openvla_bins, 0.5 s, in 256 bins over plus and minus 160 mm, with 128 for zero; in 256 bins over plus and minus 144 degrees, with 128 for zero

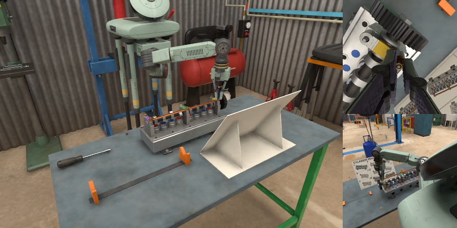R 243 -93 1166, 3 88 47, 93 15 -35, 7. Base. Camera 652, -3 -88 -47

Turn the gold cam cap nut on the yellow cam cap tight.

128 128 128 129 153 141 14 128 128 128
